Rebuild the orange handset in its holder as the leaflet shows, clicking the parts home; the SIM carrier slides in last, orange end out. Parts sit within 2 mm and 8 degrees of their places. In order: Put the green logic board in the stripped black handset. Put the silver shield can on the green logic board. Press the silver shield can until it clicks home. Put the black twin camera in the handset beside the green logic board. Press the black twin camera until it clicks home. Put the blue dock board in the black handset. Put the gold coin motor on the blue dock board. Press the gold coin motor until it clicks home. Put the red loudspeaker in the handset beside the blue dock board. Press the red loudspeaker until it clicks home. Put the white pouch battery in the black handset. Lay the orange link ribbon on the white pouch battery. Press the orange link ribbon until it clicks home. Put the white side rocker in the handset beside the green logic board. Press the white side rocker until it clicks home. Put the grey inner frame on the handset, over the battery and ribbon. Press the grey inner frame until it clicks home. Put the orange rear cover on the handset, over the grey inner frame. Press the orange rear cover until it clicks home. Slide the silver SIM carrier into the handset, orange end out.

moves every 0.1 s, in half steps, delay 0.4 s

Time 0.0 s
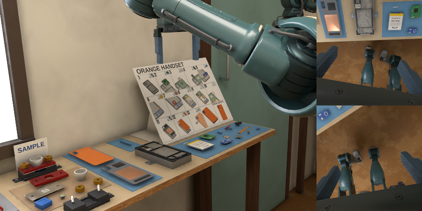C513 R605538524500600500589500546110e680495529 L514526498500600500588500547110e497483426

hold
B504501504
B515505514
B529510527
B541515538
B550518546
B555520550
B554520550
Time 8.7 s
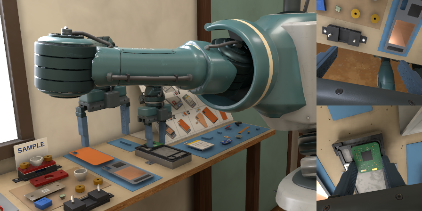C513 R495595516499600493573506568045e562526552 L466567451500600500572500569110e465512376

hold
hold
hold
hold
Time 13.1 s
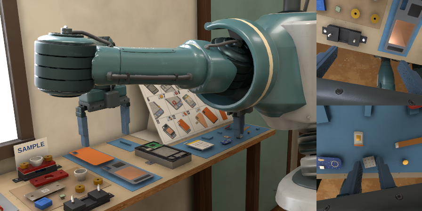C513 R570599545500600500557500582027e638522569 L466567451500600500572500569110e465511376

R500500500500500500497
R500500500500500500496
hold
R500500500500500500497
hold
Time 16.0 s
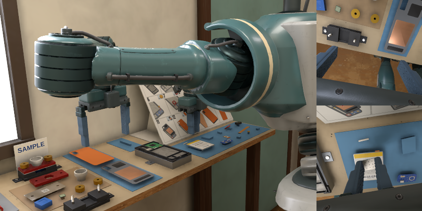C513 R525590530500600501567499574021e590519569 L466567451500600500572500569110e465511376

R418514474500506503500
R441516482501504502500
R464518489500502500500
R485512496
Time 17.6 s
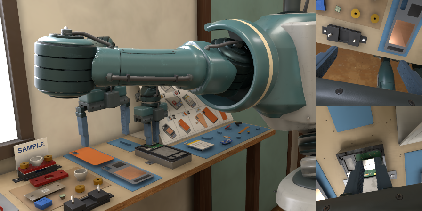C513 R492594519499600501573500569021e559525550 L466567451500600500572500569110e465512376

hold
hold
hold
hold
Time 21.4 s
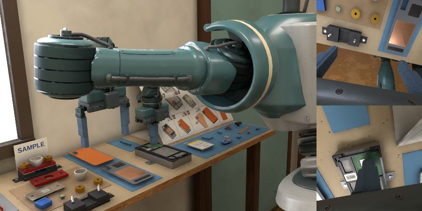C513 R494594521500600500575500566000e560525551 L466567451501600500572500569110e465512376

R588500563502552499500
R588500563500552497500e592490535
R586500563499552498500e596488527
R586500563500552500500
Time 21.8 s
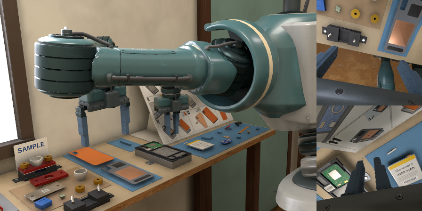C513 R511590534499600500594501534019e577521563 L466567451500600500572500569110e465512376

R586500563500552500500
R586500563499550498500
R584500562499550498500
R586500563502552499500
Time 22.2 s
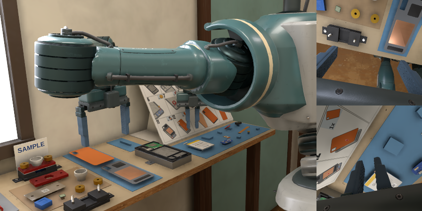C513 R530590548499600500600501495019e597520571 L466567451500600500572500569110e465512376

R587500565502552499500
R586502563499550498500
R584504562499550498500
R579512558500548500500
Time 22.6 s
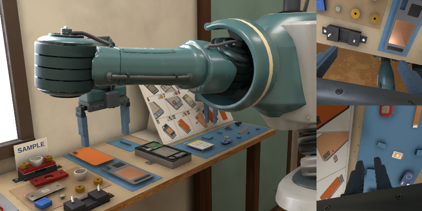C513 R549590562499600500590501457019e620519573 L466567451500600500572500569110e465511376

R573520553502544499500
R553524540502534499500
R531522524500520500500
R513512510500508500500
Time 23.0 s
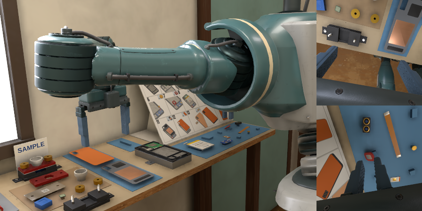C513 R568591575500600500567500426019e639520569 L466567451500600500572500569110e465511376

R504504502
hold
hold
hold
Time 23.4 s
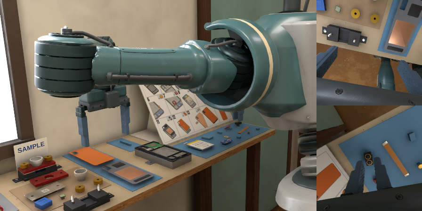C513 R578595583500600500550500413019e649522565 L466567451500600500572500569110e465511376

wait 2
R500504500
R501510502
R501514502
R500512500
R500508500
R500506500
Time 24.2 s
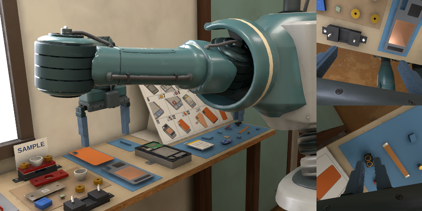C513 R578596583500600500550500413019e649522565 L466567451500600500572500569110e465511376

hold
hold
R500500500500500500497
R500500500500500500496
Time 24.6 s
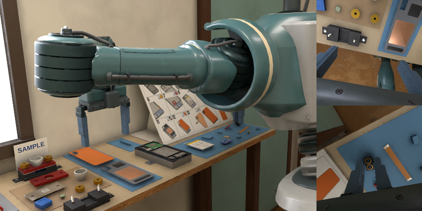C513 R578598583500600500550500413019e648522565 L466567451500600500572500569110e465511376

hold
R500500500500500500497
hold
hold
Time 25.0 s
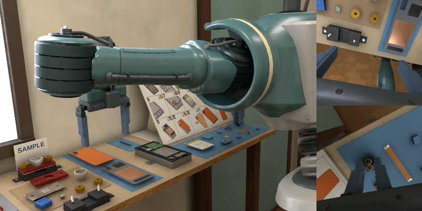C513 R578599583500600500550500413017e648522565 L466567451500600500572500569110e465511376

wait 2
R494480495500496500500e497488502
R483462488502490499500
R460454470500476497500
R438460454499462496500
R425474444501456494500
R417486440501454494500e412488527 Le501500502
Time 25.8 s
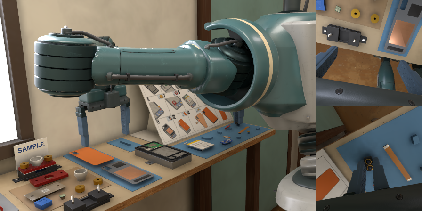C513 R578597583500600500551500414014e648522565 L466567451500600500572500569110e465511376

R416496438499454496500
R416498438498454494500
R417500437498456494500
R417502437496456495500
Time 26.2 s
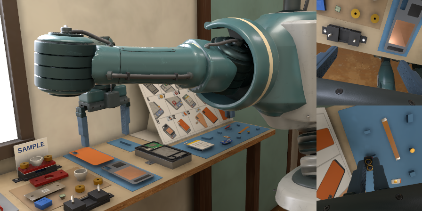C513 R566589574503600501571499429014e638519569 L466567451500600500572500569110e465511376

R417500437496454495500
R417500440496456495500e392496484
R417500440496456495500
R417500440496456495500
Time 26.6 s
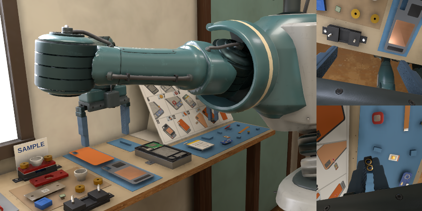C513 R547588560507600502590495457014e616518573 L466567451500600500572500569110e466511376

R416500436496454495500
R416500436495454494500
R416500438495456494500
R417500440494456495500
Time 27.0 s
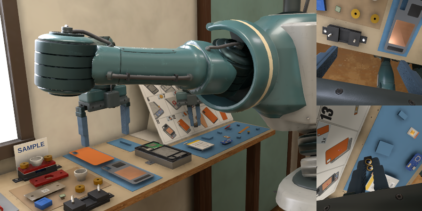C513 R529588547511599502599490490014e593518570 L466567451500600500572500569110e466511376

R417500437494454495500
R418502439494456495500
R421508442494458495500
R427512447495462496500
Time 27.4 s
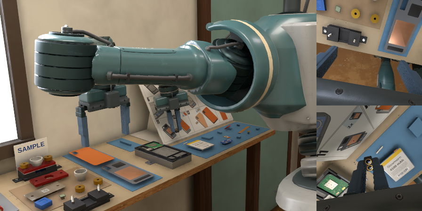C513 R510588533515599503596485524014e571520559 L466567451500600500572500569110e466511376

R448516462496472498500
R470518480497484500500
R485512494500492500500
R494504499500498500500
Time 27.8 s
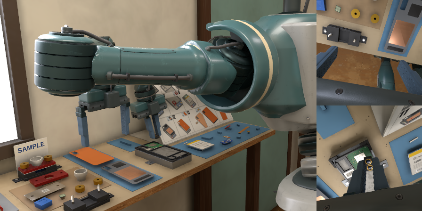C513 R493589519518598504581483555014e553523542 L466567451500600500572500569110e466511376

hold
hold
R500500500
hold
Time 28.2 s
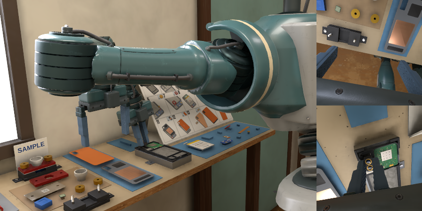C513 R485592513520598504572482567014e546526530 L466567451500600500572500569110e466511376

hold
R501504502
R501508502
R503510500
R500506500
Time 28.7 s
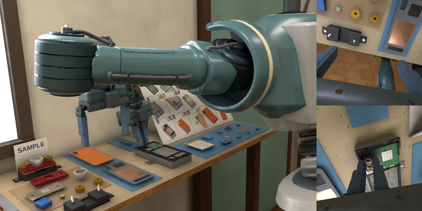C513 R485592513520598504572483567014e546526530 L466567451500600500572500569110e466511376

R498504501
R497502500500500503500
R498504501496498521500
R500508503493498538500
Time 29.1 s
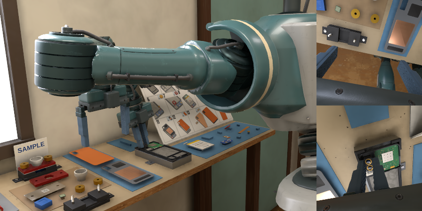C513 R485594514520598504572483567014e546527531 L466567451500600500572500569110e466511376

R503504500493498530500
hold
hold
hold
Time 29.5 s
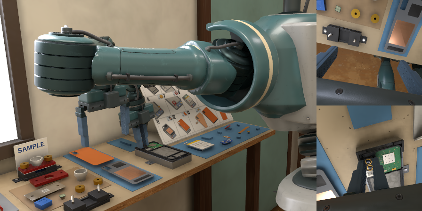C513 R484594514509600503573491568014e548527534 L466567451500600500572500569110e466511376

R500500500
hold
hold
R500500500500500500504
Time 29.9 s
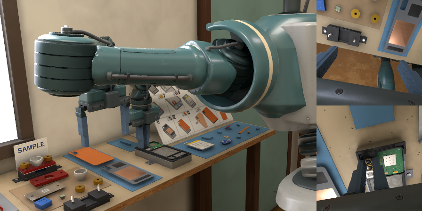C513 R485595514500600501573500569014e553526542 L466567451500600500572500569110e466511376

hold
R500498500
R500490500
R500486500
R500492500500502500500
hold
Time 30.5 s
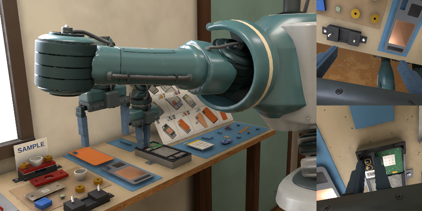C513 R485595514500600500573500569018e553526542 L466567451500600500572500569110e466511376

hold
R500500500500500500483
hold
hold
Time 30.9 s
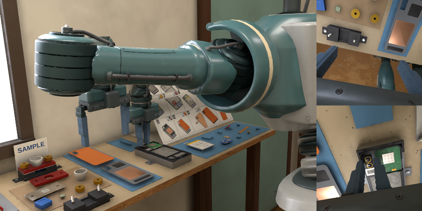C513 R485593514500600500573500568018e553525542 L466567451500600500572500569110e466511376

hold
hold
R500506500
R500510500
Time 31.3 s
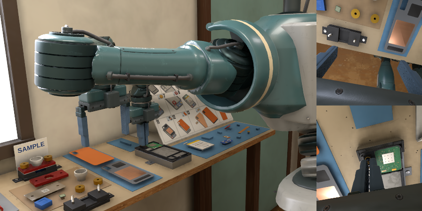C513 R485593514500600500573500568000e553525542 L466567451500600500572500569110e466511376

R500514500
R500516500
R500522500
R500528500
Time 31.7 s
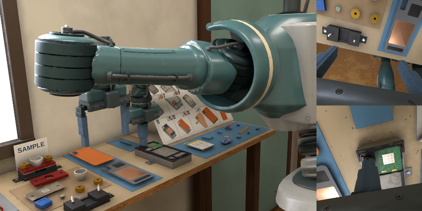C513 R485594514500600500573500568000e553526542 L466567451500600500572500569110e466511376

R500532500
R500534500
R500536500
hold
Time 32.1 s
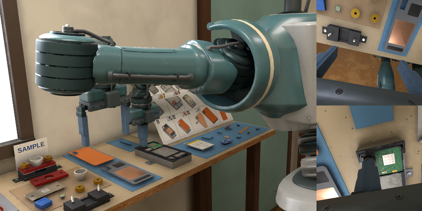C513 R485594514499600501573500568000e553526542 L466567451500600500572500569110e466511376

hold
R508514501
R521496504499500498500
R552484513
R585476519500504500515
R600482522
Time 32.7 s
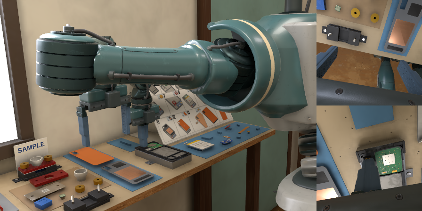C513 R485594514499600501573500568000e553526542 L466567451500600500572500569110e466511376

R603494523500504500500
R605498523
R607498522499504498500e581484551
R605498523
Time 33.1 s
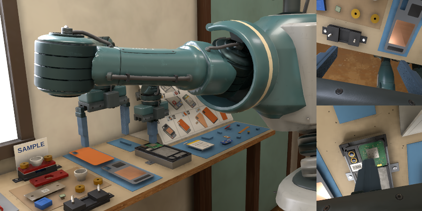C513 R495591516500600500574500567001e561524551 L466567451500600500572500569110e466511376

R605500523500504497500
R605502523502504499500
R605504523500504500500
R596514520
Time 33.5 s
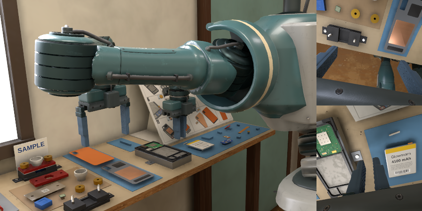C513 R518590521499600500576500565015e578521564 L466567451500600500572500569110e466511376

R586524517499504498500
R562528513
R537526509
R515516504
